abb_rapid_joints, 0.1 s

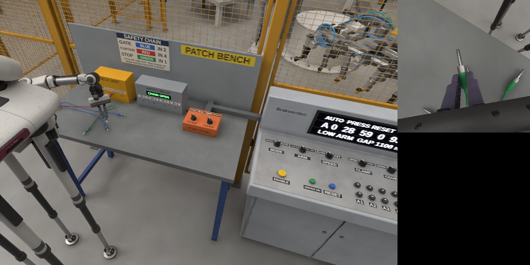R joints -57 96 78 127 -124 -85 62, 547 -112 1006, -29 -30 -91, -72 69 1, 12. Torso joints 641. Base. Camera -384 -934 1994, 69 18 -70, 29 -96 4
MoveAbsJ [-56.9,95.7,78.0,126.8,-123.9,-84.9,62.4], vmax, fine, tool0;
g_MoveTo 12.4;
Set_torso [640.6];
Set_base [0.0,0.0,0.0];

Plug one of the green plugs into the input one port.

MoveAbsJ [-57.8,97.1,78.8,127.4,-121.0,-78.0,49.4], vmax, fine, tool0;
g_MoveTo 0.0;
Set_base [0.1,0.0,0.0];
